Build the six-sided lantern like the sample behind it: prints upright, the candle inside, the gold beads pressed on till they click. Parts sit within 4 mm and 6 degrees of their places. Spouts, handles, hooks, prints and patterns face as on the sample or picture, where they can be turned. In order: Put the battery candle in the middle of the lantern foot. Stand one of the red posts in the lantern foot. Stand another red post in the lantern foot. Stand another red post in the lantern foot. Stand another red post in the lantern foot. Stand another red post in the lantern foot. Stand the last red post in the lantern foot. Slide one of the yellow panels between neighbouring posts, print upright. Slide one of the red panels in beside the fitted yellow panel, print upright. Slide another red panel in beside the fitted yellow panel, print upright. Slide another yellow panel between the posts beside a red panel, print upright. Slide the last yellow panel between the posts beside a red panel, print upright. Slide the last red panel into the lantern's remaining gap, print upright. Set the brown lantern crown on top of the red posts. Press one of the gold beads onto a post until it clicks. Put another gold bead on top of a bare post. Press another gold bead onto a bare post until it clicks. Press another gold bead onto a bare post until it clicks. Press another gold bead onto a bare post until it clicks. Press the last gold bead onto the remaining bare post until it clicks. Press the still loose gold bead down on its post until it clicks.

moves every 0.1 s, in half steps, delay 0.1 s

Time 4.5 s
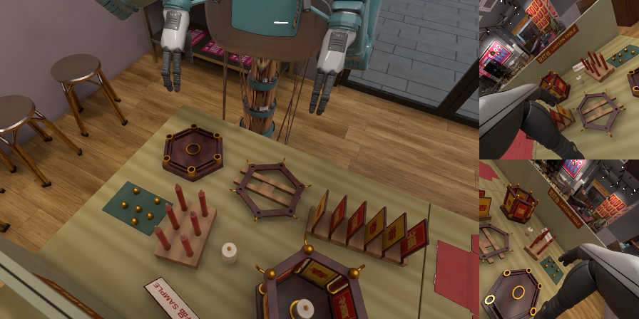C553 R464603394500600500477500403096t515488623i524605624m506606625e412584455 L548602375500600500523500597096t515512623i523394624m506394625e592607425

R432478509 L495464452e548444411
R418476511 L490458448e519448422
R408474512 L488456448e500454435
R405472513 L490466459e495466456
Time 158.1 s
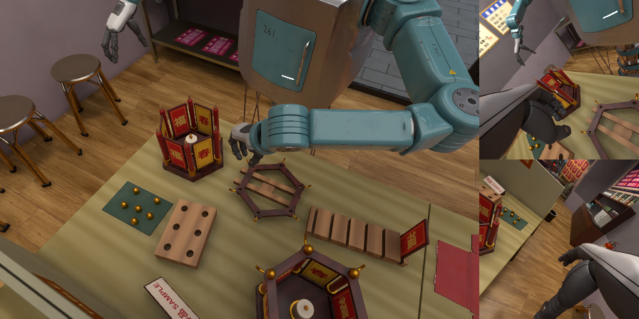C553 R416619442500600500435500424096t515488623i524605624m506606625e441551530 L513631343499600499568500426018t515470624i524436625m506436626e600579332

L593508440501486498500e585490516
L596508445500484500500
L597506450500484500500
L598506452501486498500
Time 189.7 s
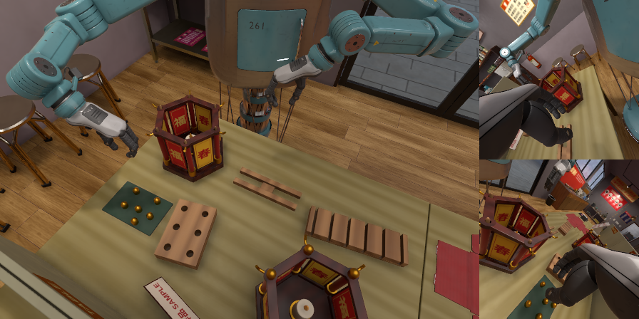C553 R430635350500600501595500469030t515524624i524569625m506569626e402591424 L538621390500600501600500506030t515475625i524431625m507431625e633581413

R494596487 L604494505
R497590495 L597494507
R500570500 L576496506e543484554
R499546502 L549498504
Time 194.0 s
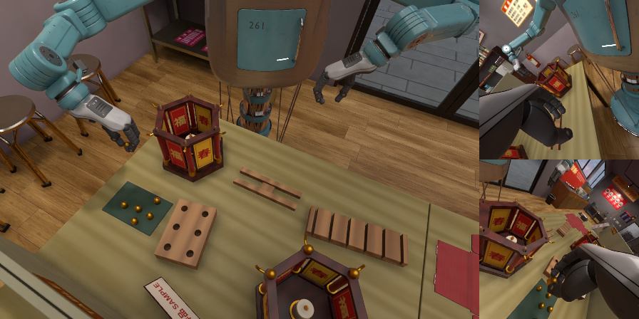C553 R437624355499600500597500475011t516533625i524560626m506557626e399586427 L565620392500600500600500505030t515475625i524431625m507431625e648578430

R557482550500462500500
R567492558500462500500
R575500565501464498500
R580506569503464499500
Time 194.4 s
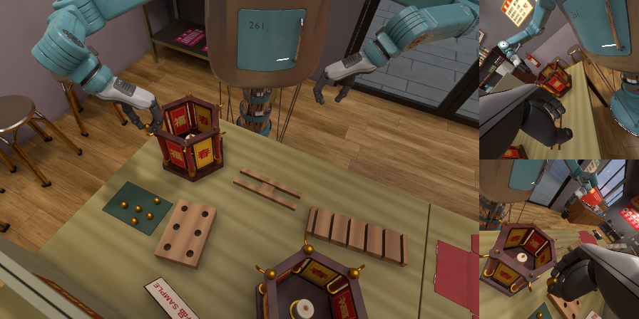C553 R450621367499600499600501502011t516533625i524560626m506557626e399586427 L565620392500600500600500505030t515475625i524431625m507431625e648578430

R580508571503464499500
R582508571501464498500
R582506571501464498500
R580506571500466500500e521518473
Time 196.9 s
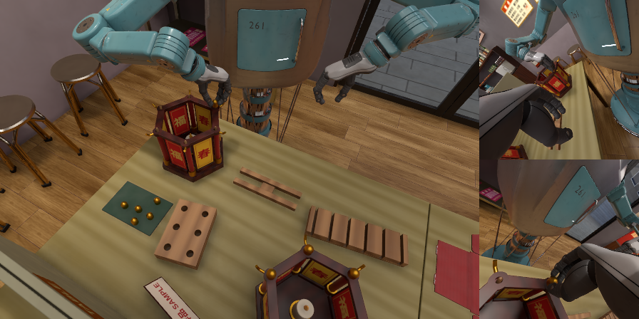C553 R485630398500600500585500553010t516533624i524560625m506557626e408598419 L565620392500600500600500505030t515475625i524431625m507431625e648578430

R499510497t502519493i498490496m500491496
R499516497
R501520498m499491496
R498526499499500502500
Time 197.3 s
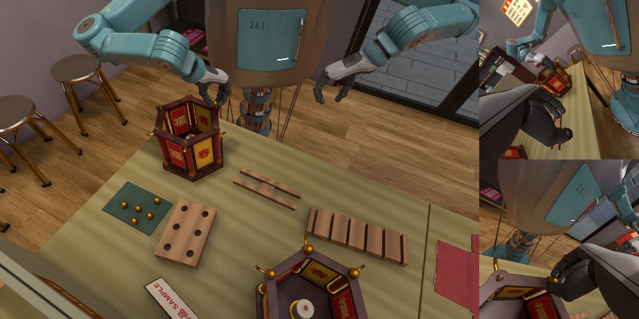C553 R486631397501600500585500553009t516534624i524559625m507556625e409598419 L565620392500600500600500505030t515475625i524431625m507431625e648578430

R498524499
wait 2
R496522499t502523492i498490497m499489495
R496524499i498489497
R496526499
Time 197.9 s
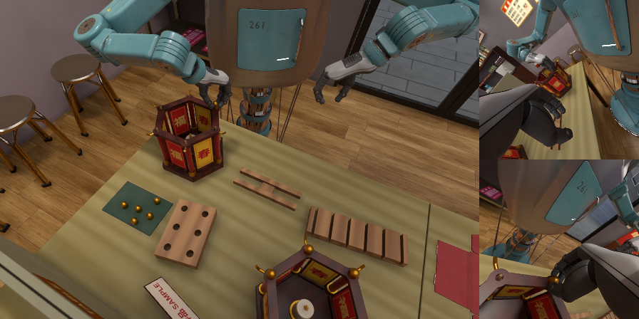C553 R486632397500600499585500553008t516534624i524559625m506556625e409598419 L565620392500600500600500505030t515475625i524431625m507431625e648578430

R497526501
R498522499t502522492
hold
hold
hold
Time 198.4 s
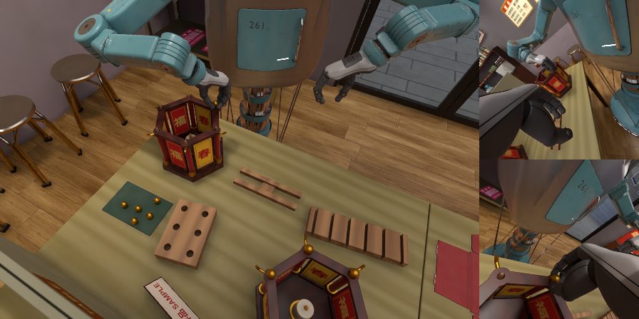C553 R485633397500600499585500552005t516536624i524560626m505553624e409599419 L565620392500600500600500505030t515475625i524431625m507431625e648578430

R498514499t501511496i499494498m500496498
R500506500t500499500i500499500m500499500
R500502500i500501500m500501500
R500500500t500499500i500502500m500502500 L500500500
R500498500t500499500i500502500m500503500
R500494500t500498500i500503500m500503500
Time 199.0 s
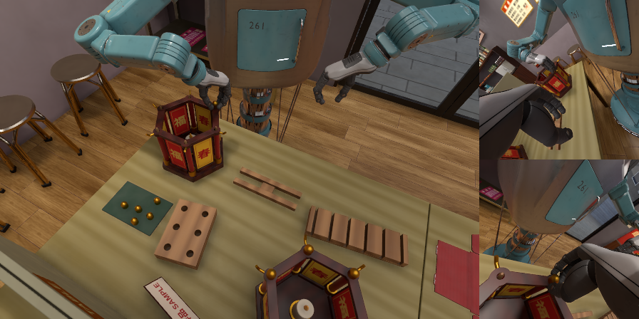C553 R485633397500600500585501553010t515533624i524562626m505554624e409599419 L565620392500600500600500505030t515475625i524431625m507431625e648578430

R499486502m500503500
R497480501
R496478501t500501500
R495480503t500501500i500499500m500503501
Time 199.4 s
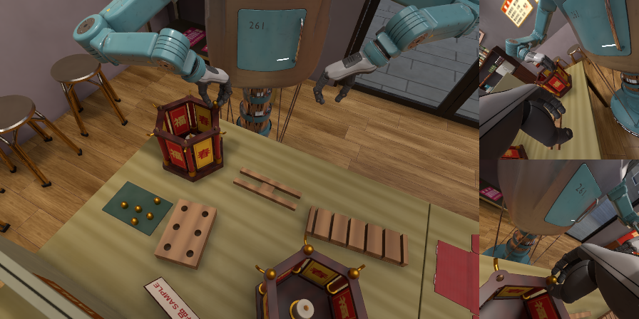C553 R485629397500600499585501553014t515532624i524565626m505558624e409597418 L565620392500600500600500505030t515475625i524431625m507431625e648578430

R497488501t500499500m501504501
Rm501504501
Rm501503500
R500500500m500502500
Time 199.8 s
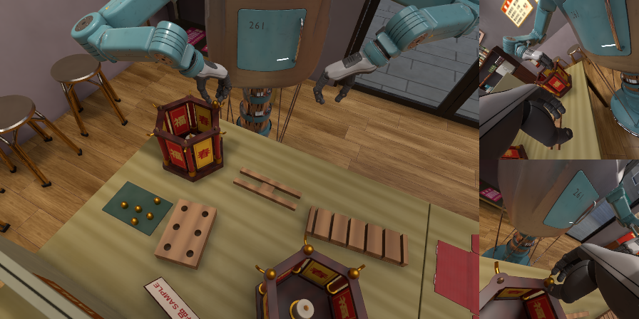C553 R485627397500600500585501553017t515531624i524564626m506562625e408597418 L565620392500600500600500505030t515475625i524431625m507431625e648578430

Rt500502500i499495499m500498500
Rt500504501i499493500m500496501
hold
Rt500504500i500495500m500495500
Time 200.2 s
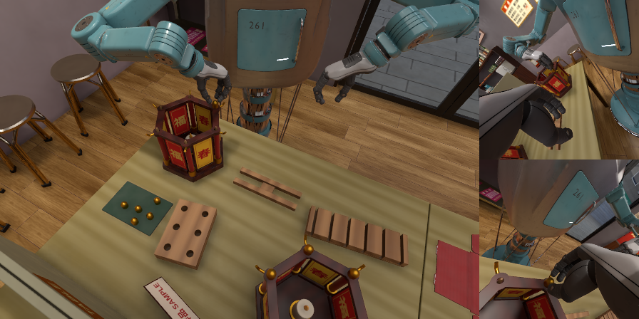C553 R485627398500600500585501553010t515534625i524558626m506559626e408597418 L565620392500600500600500505030t515475625i524431625m507431625e648578430

Rt500506500i500494500m500494500
Rt500506500i500494500m500494500
Rt500505500m500494500
Rt500502499i500497499m500498499
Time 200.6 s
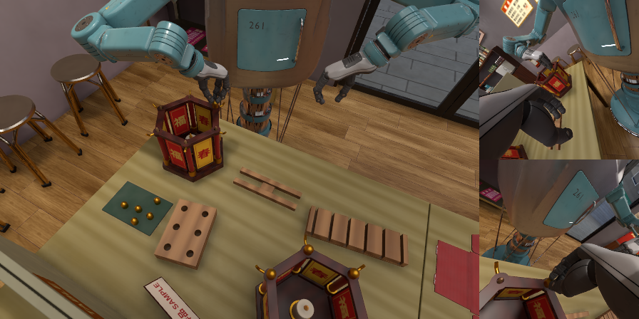C553 R485627398500600500585501553000t515540625i524552626m506553626e408597418 L565620392500600500600500505030t515475625i524431625m507431625e648578430

Rt500508497i499495498m500495498
Rt501517494i498491497m499492496
Rt502518493i498491496m499492496
Rt501509497i499495498m500496498
Rt500501500i499499500m500499500
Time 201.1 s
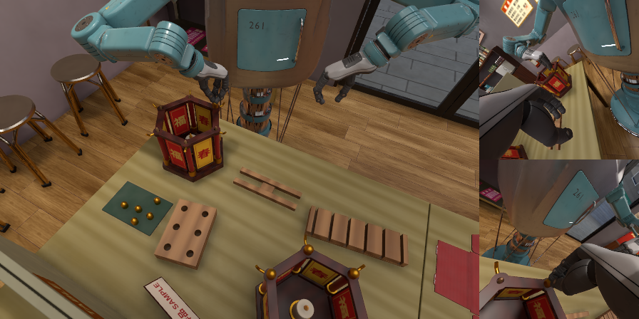C553 R485627398500600500585501553000t515544624i524549625m506550625e408597418 L565620392500600500600500505030t515475625i524431625m507431625e648578430

Rm499500500
Rt500502499i499499499m499500500
Rt500502499
Rt500503499i500498499m500499499
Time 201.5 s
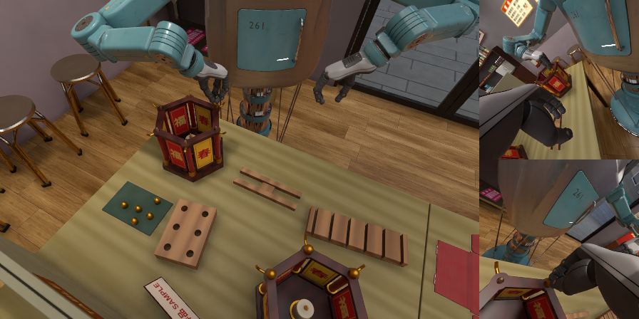C553 R485627398500600500585501553000t515542624i524551625m506551625e408597418 L565620392500600500600500505030t515475625i524431625m507431625e648578430

hold
Rm501498499
Ri499498499
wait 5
R500506500
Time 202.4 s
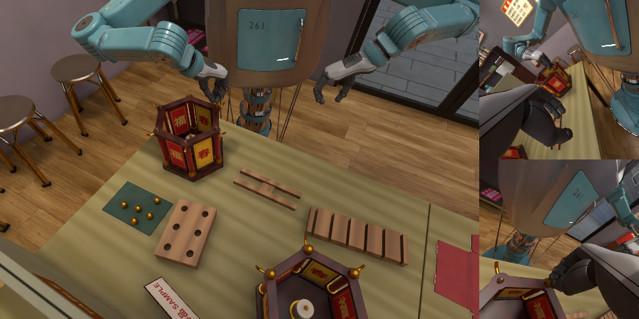C553 R485627398500600500585501553000t515542624i524551625m507551625e408597418 L565620392500600500600500505030t515475625i524431625m507431625e648578430

R500512500501500498500t501503499
R498514499m499499500
R496518499
R496524499t501506498i499496499m500499500
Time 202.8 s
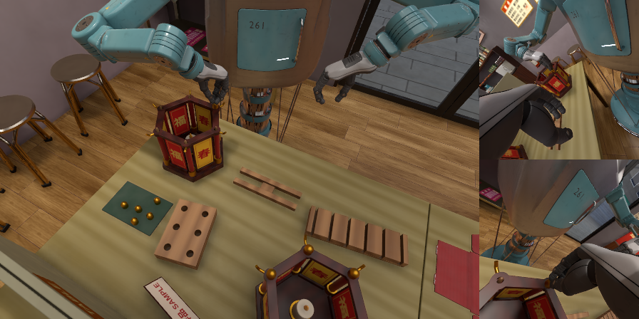C553 R485628397501600500585499553000t515542624i524552625m506548623e408597419 L565620392500600500600500505030t515475625i524431625m507431625e648578430

R496526499
Rt500506498i498493498
R496524499i498494498m500501501
hold
hold
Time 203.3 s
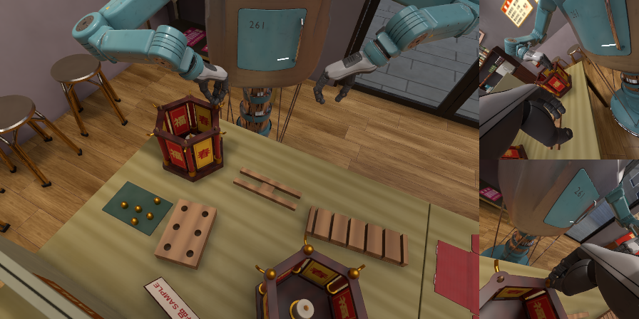C553 R485629397501600500585499553000t516542624i525551626m506547623e408597419 L565620392500600500600500505030t515475625i524431625m507431625e648578430

R498514499t500504499i498496499m500503502
R500504500t500496500i500504500m501510502
R500498500501498503500t499486501i499513500m501518503
R500494500t499483501i501515500m500515502
R500490500i500515499m500516502
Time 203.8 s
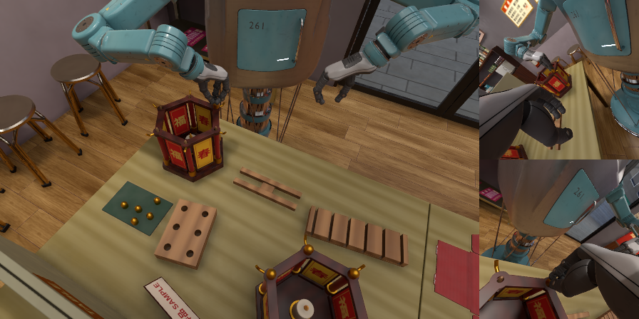C553 R485628397500600500585500553007t515535624i524558627m506557624e409597418 L565620392500600500600500505030t515475625i524431625m507431625e648578430

R500488500t500494500i499510498m500511501
R500476500i499503499m500505500
R497466495500502500500
R489464484500504500500m500499500
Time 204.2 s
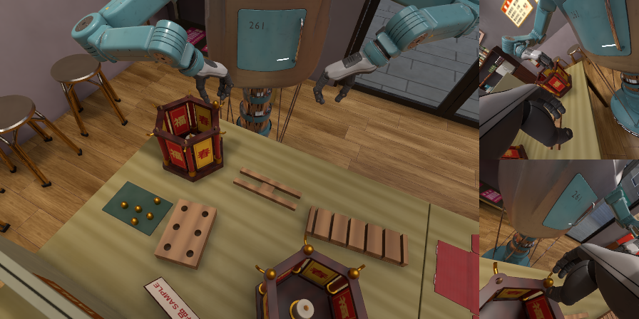C553 R485624397500600500585500553028t515526625i524569625m506570625e409595417 L565620392500600500600500505030t515475625i524431625m507431625e648578430

R478468470500508500500m500499500
R470484456500518500500
R461500447500528500500
R452508434500534500500
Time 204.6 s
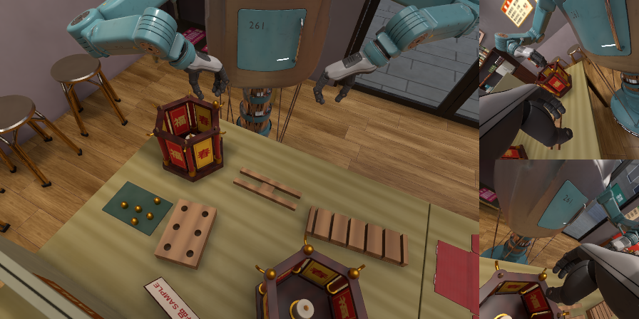C553 R480619390500600500590500544028t515525625i524569625m506569625e406592418 L565620392500600500600500505030t515475625i524431625m507431625e648578430

R445512423500536500500
R445514419500536500500
R443514418499536502500e493488502
R442514420499536502500
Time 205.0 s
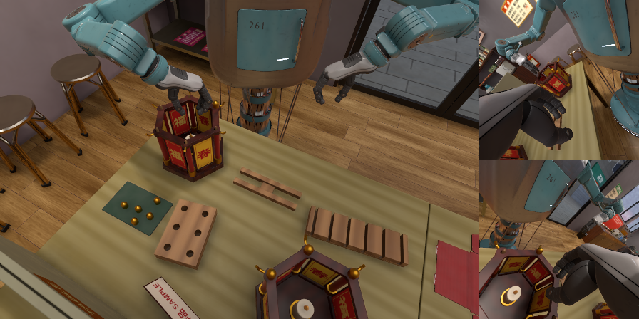C553 R468621374501600501598499519028t515525625i524569625m506569625e404591420 L565620392500600500600500505030t515475625i524431625m507431625e648578430

R445514423499536502500
R452518429498536499500
R459520438498536499500
R464524448499534502500
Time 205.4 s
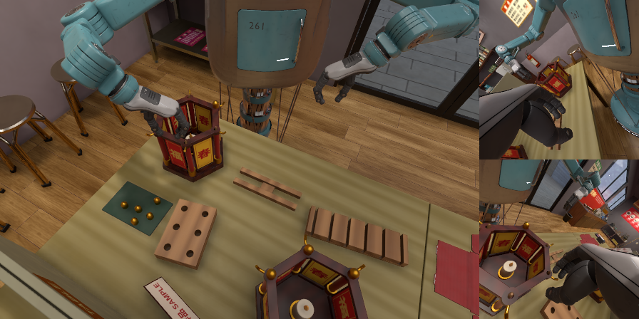C553 R457625357501600501600499493028t515525625i524569625m506569625e405591419 L565620392500600500600500505030t515475625i524431625m507431625e648578430

R468528456499532502500
R470540456499526502500
R468552456497518501500
R471570459
